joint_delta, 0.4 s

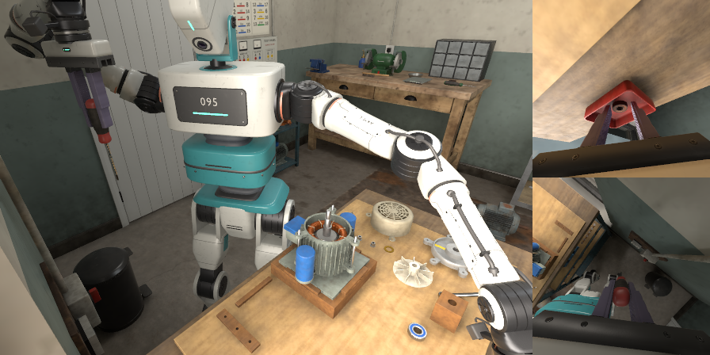R joints 140 46 -96 110 -47 105 68, 320 -192 390, 0 0 -100, -1 -100 0, 28. L joints 74 58 -98 41 88 -33 20, 619 680 21, 52 31 -80, -51 86 0, 45. Torso joints 388. Base. Camera 841 351 597, -84 -24 -49, -27 96 -2

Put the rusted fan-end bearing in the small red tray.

R499501499504498497501472 L552527473546481470524504 T503 B500500500
